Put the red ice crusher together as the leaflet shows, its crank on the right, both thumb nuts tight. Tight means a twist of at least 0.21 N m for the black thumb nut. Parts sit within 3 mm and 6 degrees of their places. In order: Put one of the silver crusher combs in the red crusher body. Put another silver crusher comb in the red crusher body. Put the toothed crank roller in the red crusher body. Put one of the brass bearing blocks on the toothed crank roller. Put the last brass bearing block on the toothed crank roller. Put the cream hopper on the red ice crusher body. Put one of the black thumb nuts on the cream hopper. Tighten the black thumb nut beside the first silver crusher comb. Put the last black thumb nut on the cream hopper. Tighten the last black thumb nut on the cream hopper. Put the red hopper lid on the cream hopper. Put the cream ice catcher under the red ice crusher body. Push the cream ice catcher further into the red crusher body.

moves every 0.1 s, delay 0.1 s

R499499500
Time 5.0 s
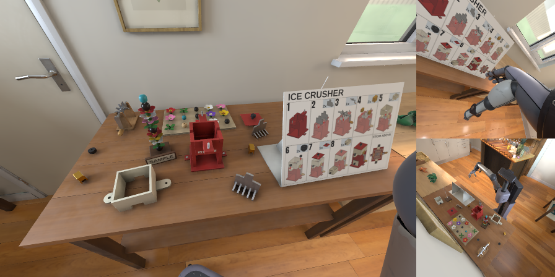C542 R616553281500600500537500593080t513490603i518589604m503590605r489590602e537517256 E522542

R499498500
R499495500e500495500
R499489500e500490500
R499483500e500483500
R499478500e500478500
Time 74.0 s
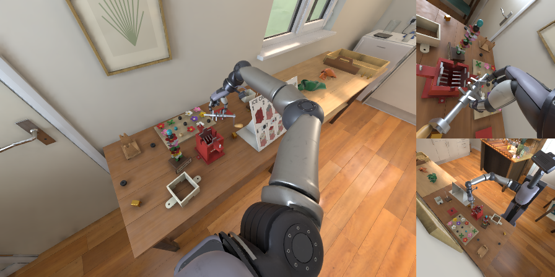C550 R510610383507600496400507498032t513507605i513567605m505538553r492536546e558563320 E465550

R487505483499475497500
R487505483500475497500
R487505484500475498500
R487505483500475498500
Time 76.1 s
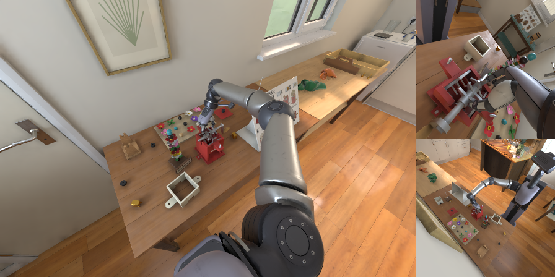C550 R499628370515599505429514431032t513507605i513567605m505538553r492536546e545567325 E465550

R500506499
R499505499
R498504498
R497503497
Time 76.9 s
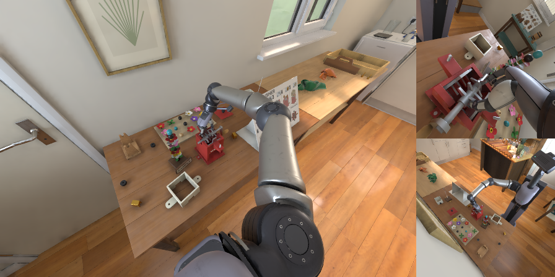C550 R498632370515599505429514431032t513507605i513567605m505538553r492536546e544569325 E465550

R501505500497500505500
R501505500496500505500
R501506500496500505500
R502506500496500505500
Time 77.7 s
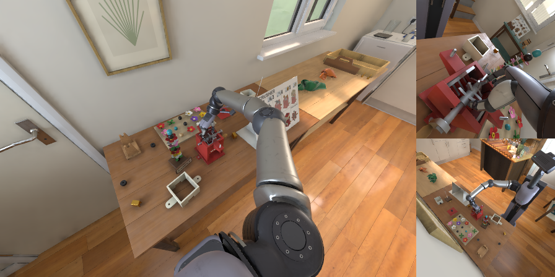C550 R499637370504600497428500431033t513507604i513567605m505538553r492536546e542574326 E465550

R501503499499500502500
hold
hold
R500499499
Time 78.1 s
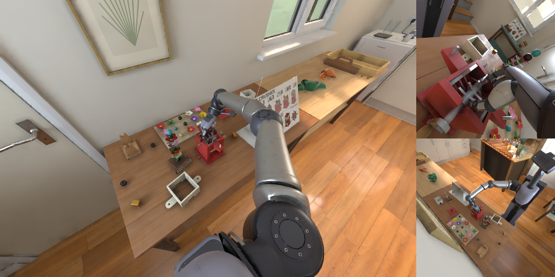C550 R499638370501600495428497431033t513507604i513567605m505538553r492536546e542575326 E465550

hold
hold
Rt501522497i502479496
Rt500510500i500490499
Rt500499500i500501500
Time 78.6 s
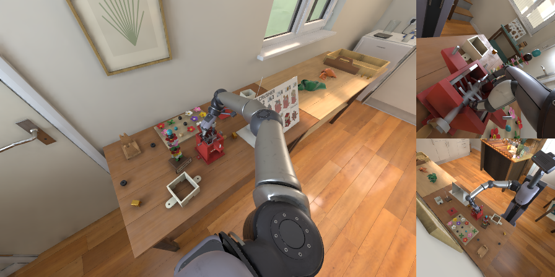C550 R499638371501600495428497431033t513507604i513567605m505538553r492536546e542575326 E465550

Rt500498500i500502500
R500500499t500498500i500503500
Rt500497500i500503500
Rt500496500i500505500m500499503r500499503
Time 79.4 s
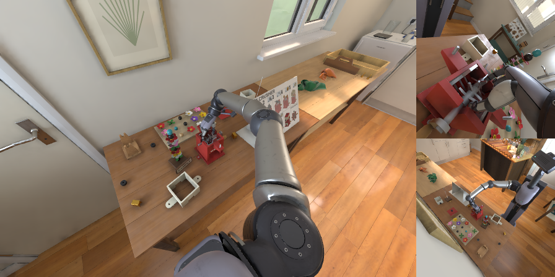C550 R499638371501600495428498431038t513504605i513574605m505537558r492534552e542575326 E465550

R500471499m500499504r500500503
R500461499e508488498
R499459499t500501500
R499462498
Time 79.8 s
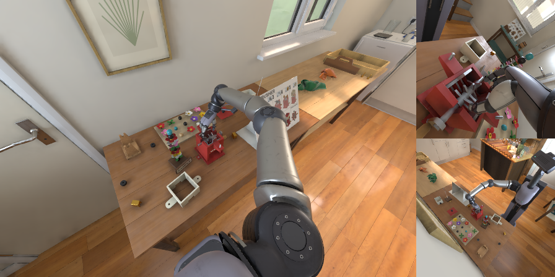C550 R499629371501600495428498431040t512502604i513574605m505536562r492534555e544571326 E465550

R499473498
R500484499
hold
hold
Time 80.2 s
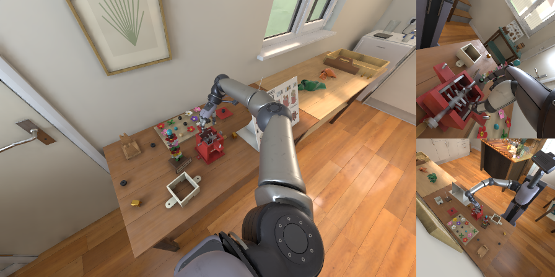C550 R499621371501600495428498431038t513504604i513574605m505536562r492534555e545569325 E465550

R499499499
hold
R499496498t500506500i500494500
R499484498t500502500i500499500
R496471495500499500500t500509500i500492500m500500499r500500499
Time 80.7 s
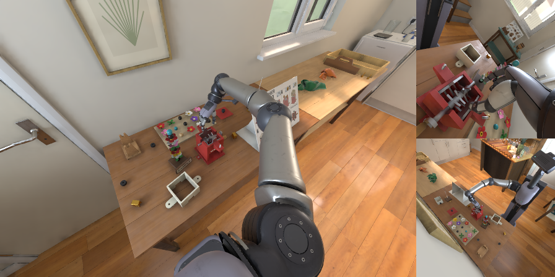C550 R499619370501600495428498431033t513507604i513571605m505536562r492534555e545568325 E465550

R488458487500497500500t500504500i500496500m500501500r500500501
R477453477500494500500t500504500i500495500
R465458467500492500500t500503500i500496500m500500501r500500501
R457468459501490500500t500504500
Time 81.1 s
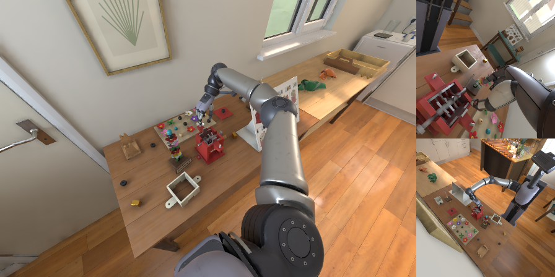C550 R491604363501600496433498426026t513512604i513565605m505537562r492534556e546562324 E465550

R452477454501488500500t500503500i500497500
R450482452501488501500t501511499i501488498m500500498r500500498
R449484451500487501500t500501500i500498500m500500499r500500499e483492502
R449484451500488501500i500502500m500500501
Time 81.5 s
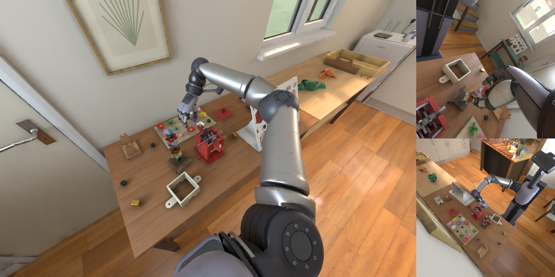C550 R477599350502600497442499419015t513519604i513557605m505537561r492534555e543558324 E465550

R449484451500488501500i499506501m500500501r500500501
R449485451501488501500
R449486451501487501500
R449487451501487501500
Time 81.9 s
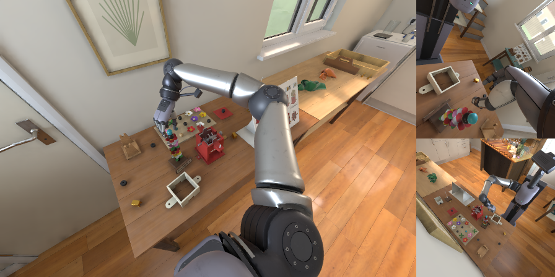C550 R459594333502600498456499410022t513515604i513563606m505537562r492534556e533554324 E465550

R449492451501487501500e458492497
R449497451500488501500e456497496
R449506451500488501500e453502495
R450514452500488501500
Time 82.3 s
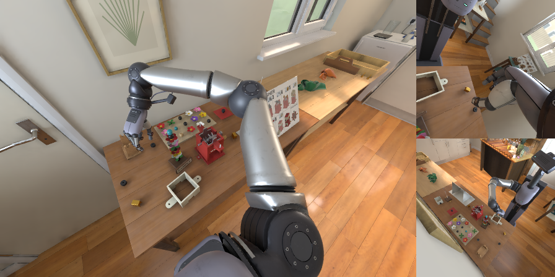C550 R442593317501600499469499405022t513515604i513563606m505537562r492534556e519552323 E465550

R453524454501488501500
R457534458501490501500
R463545464501491501500
R469553470500493501500
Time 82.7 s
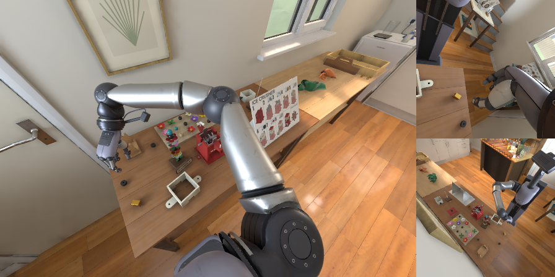C550 R428605304501600500481500402022t513515604i513563606m505537562r492534556e504555320 E465550

R475560475500494501500
R481564480500495501500
R486567485e479537495
R490568490501498500500e482538494
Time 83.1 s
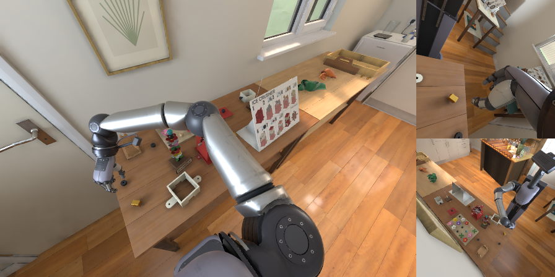C550 R422624298500600499486499401022t513515604i513563606m505537562r492534556e494565318 E465550

R494569493501498500500e486539494
R497566496
R499556497
R500543498
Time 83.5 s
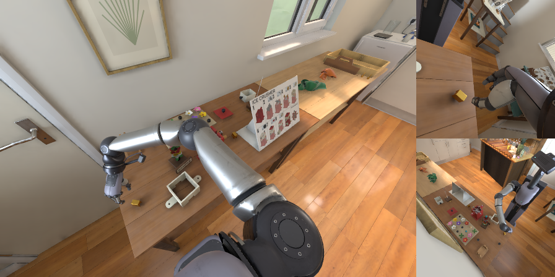C550 R421644297501600500488500401022t513515604i513563606m505537562r492534556e490577315 E465550

R500526499
R500512499
hold
hold
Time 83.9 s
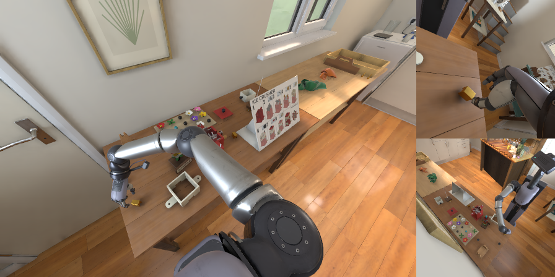C550 R421651297500600500488500401022t513515604i513563606m505537562r492534556e489581314 E465550

hold
hold
hold
R501499500
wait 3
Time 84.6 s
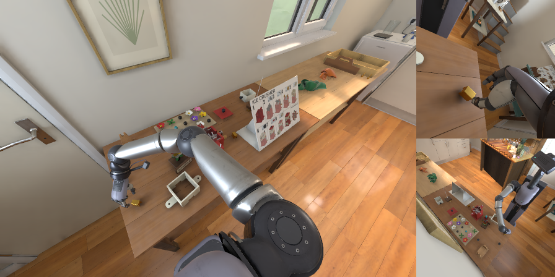C550 R421651297500600500487500401022t513515604i513563606m505537562r492534556e489581315 E465550

R501509499
R501518499500500501500
R501526498
R501526499
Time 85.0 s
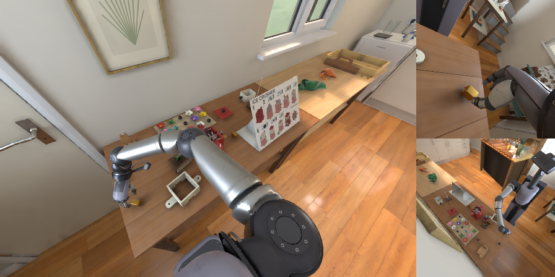C550 R421656297500600500488500401022t513515604i513563606m505537562r492534556e488583314 E465550

R500522499
R500517499500500500500
hold
hold
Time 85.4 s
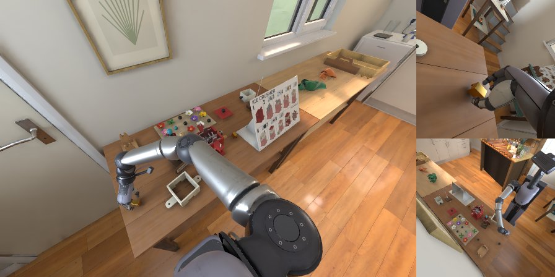C550 R421662297500600500488500401022t513515604i513563606m505537562r492534556e487587312 E465550

R500501499
hold
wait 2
Rt500505500i500494500
hold
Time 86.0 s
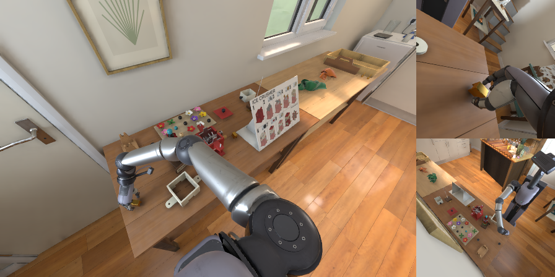C550 R421663297500600500488500401022t513515604i513563606m505537562r492534556e487588312 E465550

Rt500505500i500494500
Rt500504500i500494500
Rt500504500i500494500
Ri501493500
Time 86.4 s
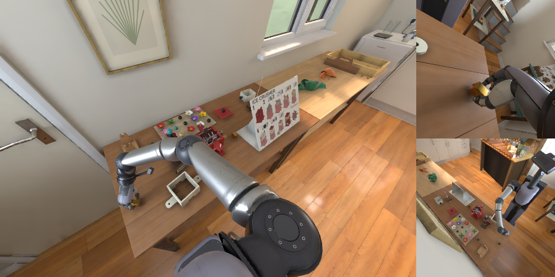C550 R421663297500600500488500401011t513521604i513555606m505536562r492534556e487588312 E465550

Rt500504500i501493500
Rt500504500i500499499
Rt500502500i500495499
Rt500507498i501490497m500500499r500500498
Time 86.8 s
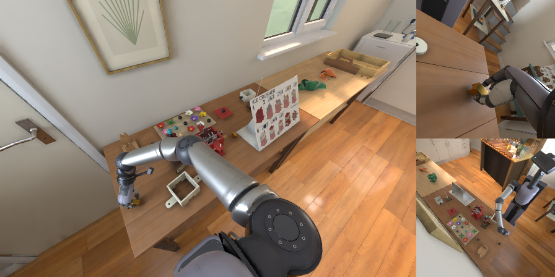C550 R421663297500600500488500401008t513523605i513552606m505537562r492534556e487588312 E465550

Rt501512496i503485495m500500497
Rt501514495i503484494r500500497
R500495499t501515495i502484494m500500497
R500488499m500500497r500500498
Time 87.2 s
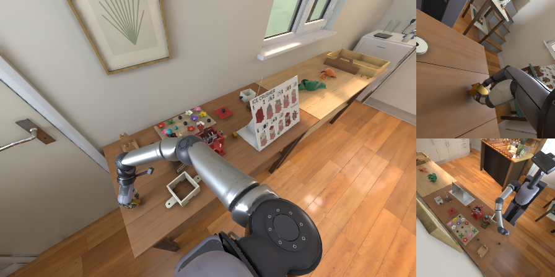C550 R421663297500600500488500401007t513524604i513550605m505537559r492534553e487588312 E465550

R500481499r500500498
R500477499t502515496m500500497r500500498
R500480499
R500486499m500500497r500500498
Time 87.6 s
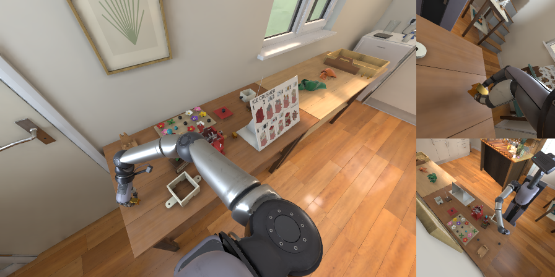C550 R421657297500600500488500401007t513524604i513550606m505537557r492534551e488583314 E465550

hold
hold
Rm500501498r500501498
hold
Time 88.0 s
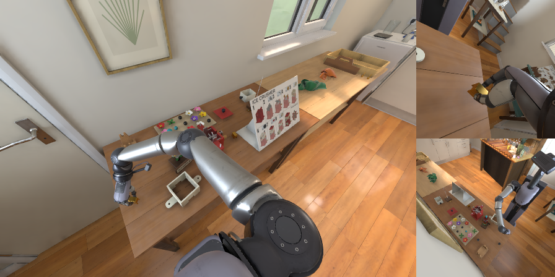C550 R421655297500600500488500401007t513524604i513550606m505537554r492534549e488582314 E465550

R500497499
R500487499
R501473500r500501499e506488506
R502456501
R504443502500501500500
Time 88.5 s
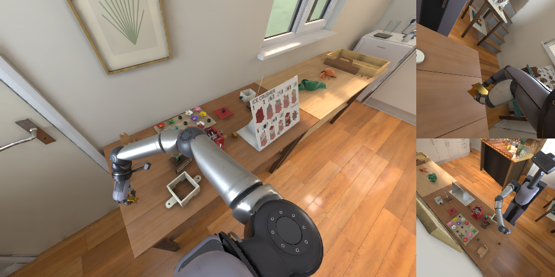C550 R421649297500600500487500401007t513524604i513550606m505538553r492536547e490579315 E465550

R506435504500502500500
R510432507500503500500
R515433512500505500500
R520435517500507500500
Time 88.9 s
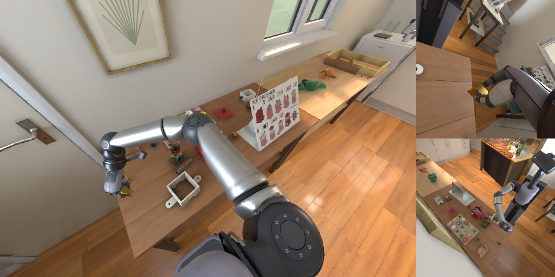C550 R423630299499600500485500401007t513524604i513550606m505538553r492536547e496567319 E465550

R526440522500509500500e536471512
R530444526500510500500
R535450531500512500500
R539455535501513499500
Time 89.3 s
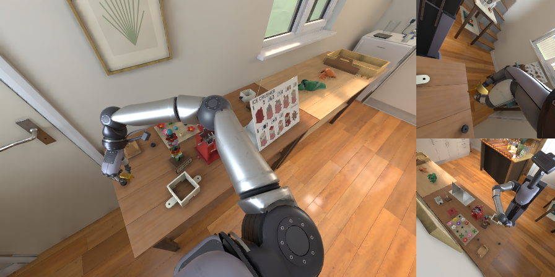C550 R433609308499600500473500404007t513524604i513550606m505538553r492536547e509558323 E465550

R543462538501514499500
R545468540500515500500
R547474542500516500500
R548479543500517500500
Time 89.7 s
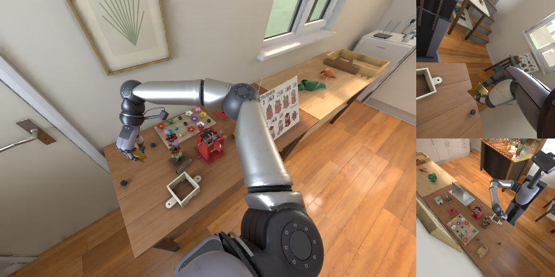C550 R445599320499600501460501409007t513524604i513550606m505538553r492536547e526553324 E465550

R549483544501517499500
R549486545501517499500e544504497
R550488545501517499500
R550490545501517500500
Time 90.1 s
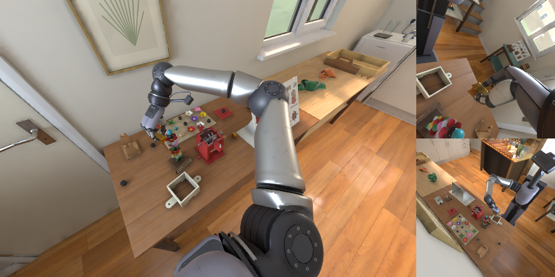C550 R461594335500600502443501418007t513524604i513550606m505538553r492536547e540553323 E465550

R550496545501517499500
R549503544501517499500
R547516542501516499500
R542528539501515500500
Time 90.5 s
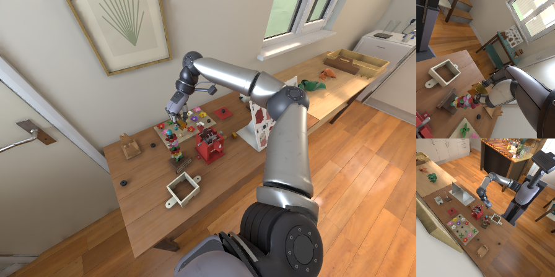C550 R478593350500600502428502431007t513524604i513550606m505538553r492536547e551556321 E465550

R535543532501512500500
R527553524501510499500
R517561515
R510562509500504499500e503522502
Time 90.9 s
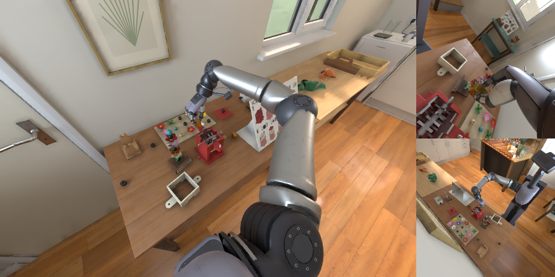C550 R490610361501600503418502442007t513524604i513550606m505538553r492536547e555562321 E465550

R504556504e499520503
R502546501e499517502
R500528499e499510501
hold
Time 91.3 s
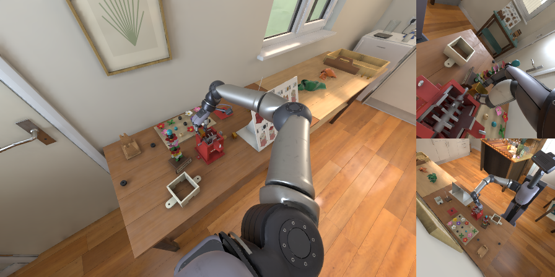C550 R491626362501600502418502443007t513524604i513550606m505538553r492536547e555567322 E465550

R499503498501500500500
hold
hold
R500498499
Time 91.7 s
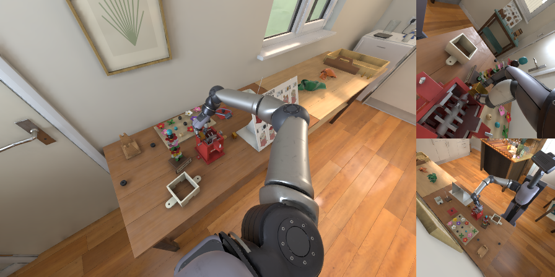C550 R491628362501600503418503443007t513524604i513550606m505538553r492536547e555568322 E465550

R500499499
R499500499500500499500
R498503499500499498500
R498505498
R499506498
R500506499
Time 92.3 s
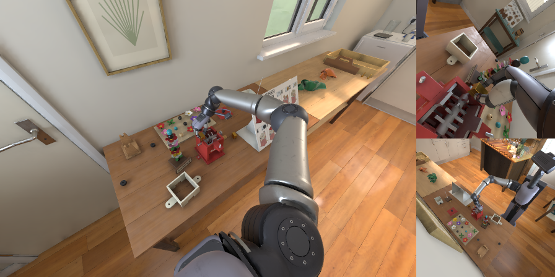C550 R491629362503600503418504443007t513524604i513550606m505538553r492536547e554568322 E465550

R500506499
R500506499
R499506498
R499506498
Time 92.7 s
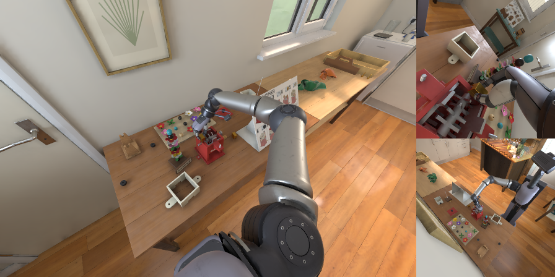C550 R491632362503600503418504443007t513524604i513550606m505538553r492536547e553569323 E465550

R499506499t500515496
R500506499
hold
hold
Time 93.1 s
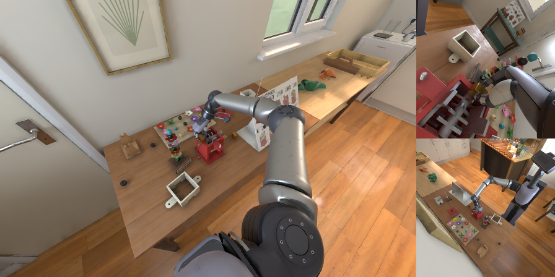C550 R491634362503600503418504443007t512524604i513550606m505538553r492536547e553569323 E465550

hold
Rt501510497i502490497
Rt500502499i500498499
Rt500499500i500501500
Rt500498500i500502500
Rt500497500i499503500
Rt500495500i499507500m500500501r500500501
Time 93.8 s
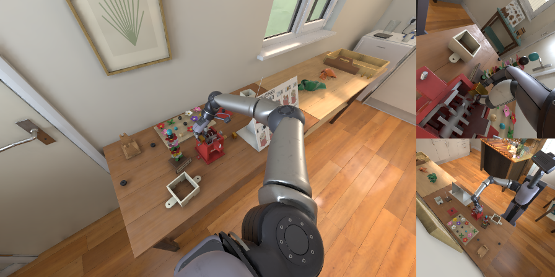C550 R491634362503600503418504443011t512522604i513552606m505538553r492536547e553569323 E465550

Rt501491500i500510499m500498503r500499504
Rt501491500i500508499m500497505
Rt501492500i500504500m500500504r500499505
Rm500500505r500499505
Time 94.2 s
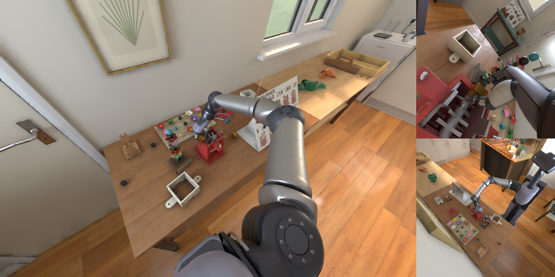C550 R491634362503600503418504443020t513515604i513561605m506536557r492535550e553569323 E465550

R500496499t500500501m500501505
R499484499t499505500
R500469499500502500500r500500501
R502457501500506500500t500504500
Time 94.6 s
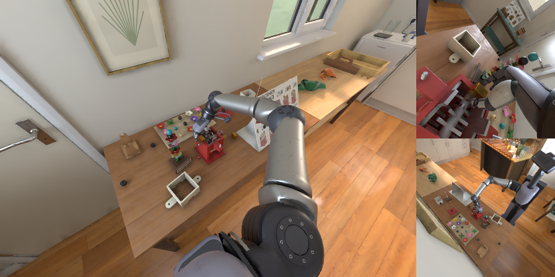C550 R491630362503600503418504443021t512515604i512562606m506536562r492534555e554568322 E465550

R506455502500512500500
R508469505500517500500
R511486506500522500500
R512498507500524500500
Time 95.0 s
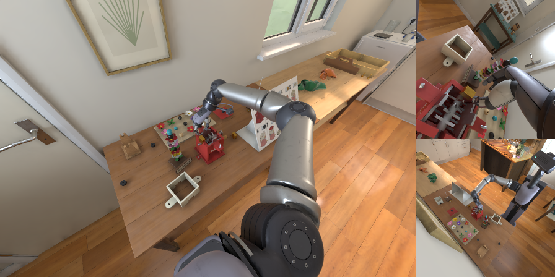C550 R493619364503600503411504454019t513517605i512562606m506536562r492534555e559564320 E465550

R512503507500525500500
R512504507500525501500
R512504507500525501500
R512504508500525501500
